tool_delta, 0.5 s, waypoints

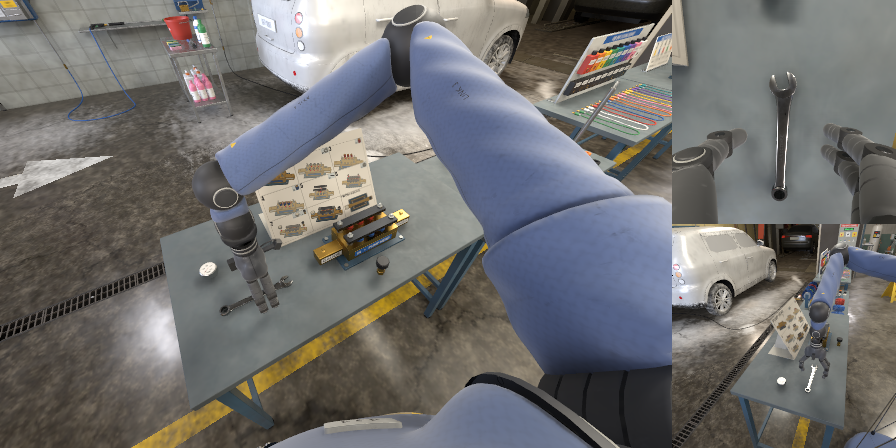R -211 652 376, 0 100 0, 49 0 -87, 100, tips 0 -61 179, 15 61 180, -15 62 180. Base. Head -15 46. Camera 695, 0 72 69, 100 0 0

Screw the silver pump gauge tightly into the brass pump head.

R500500500500500500553t500471498i500527498m500527498 B500500500
